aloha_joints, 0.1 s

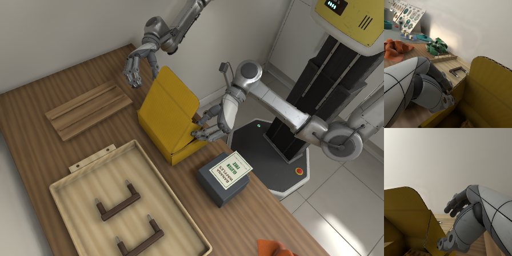R joints 23 50 -43 84 -5 19 99, 679 -220 160, 24 82 -53, 85 9 51, 56, tips 13 14 134, 25 86 136, 6 87 136, -11 87 131. L joints 29 9 -62 95 -34 -97 149, 626 4 133, 76 -27 -60, -36 -93 -4, 0, tips 17 -42 134, 25 -60 136, 7 -57 135, -11 -54 130. Torso joints 863. Base. Camera 880 317 751, -34 -44 -83, -85 52 7
[0.509, 0.162, -1.079, 1.655, -0.591, -1.700, 2.607, 0.00, 0.017, -0.042, 0.134, 0.025, -0.060, 0.136, 0.007, -0.057, 0.135, -0.011, -0.054, 0.130, 0.393, 0.870, -0.753, 1.471, -0.096, 0.338, 1.731, 0.54, 0.013, 0.014, 0.134, 0.025, 0.086, 0.136, 0.006, 0.087, 0.136, -0.011, 0.087, 0.131, 0.863, 0.000, 0.000, 0.000]

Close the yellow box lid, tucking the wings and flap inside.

[0.508, 0.163, -1.080, 1.653, -0.587, -1.696, 2.606, 0.00, 0.017, -0.051, 0.131, 0.023, -0.050, 0.132, 0.006, -0.055, 0.135, -0.011, -0.054, 0.130, 0.393, 0.868, -0.753, 1.473, -0.097, 0.334, 1.730, 0.51, 0.014, 0.018, 0.134, 0.025, 0.084, 0.136, 0.006, 0.085, 0.136, -0.011, 0.085, 0.131, 0.862, 0.000, 0.000, 0.000]
